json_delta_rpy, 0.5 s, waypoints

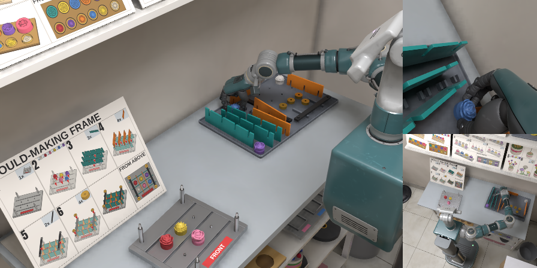R 670 -297 26, 7 -17 -98, 90 44 -1, 27, tips 15 25 125, 23 67 125, 6 66 126, -10 41 66, -22 39 60. Base. Camera -220 868 1034, 53 -59 -61, -75 -66 -1

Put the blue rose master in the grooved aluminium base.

{"arm": {"position": {"x": 0.0, "y": 0.0, "z": 0.1}, "grip": 0.10, "thumb": {"thumb_x": 0.8, "thumb_y": 8.7, "thumb_z": -2.0}, "index": {"index_x": 0.1, "index_y": -2.2, "index_z": -0.9}, "middle": {"middle_x": 0.0, "middle_y": -4.6, "middle_z": -2.1}, "ring": {"ring_x": 0.0, "ring_y": 0.0, "ring_z": -3.0}, "little": {"little_x": 1.2, "little_y": 0.3, "little_z": -3.5}}, "base": {"forward": -0.2, "left": -0.2, "turn_left": 0.0}}
